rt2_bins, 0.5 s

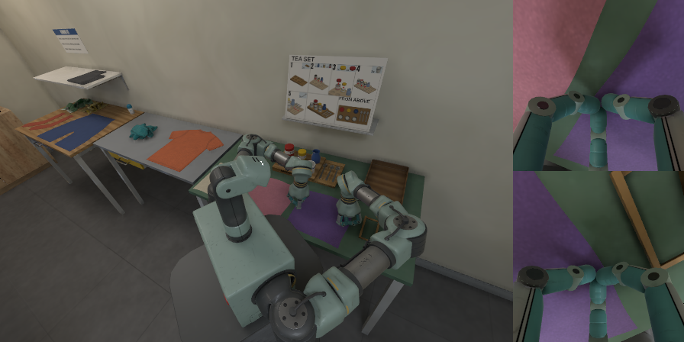R 497 47 14, 5 -9 -100, -49 -87 5, 1, tips 0 -12 139, 6 3 137, -6 3 137. L 378 251 15, -5 9 -99, 100 1 -5, 2, tips 0 12 140, 7 -3 137, -6 -4 137. Base. Camera -35 -350 892, 27 70 -66, 88 -46 -13

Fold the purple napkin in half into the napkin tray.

0 126 130 128 128 128 128 202 128 110 140 151 141 146 105 141 146 129 126 128 128 128 128 202 128 145 140 150 115 146 105 115 146 128 128 128
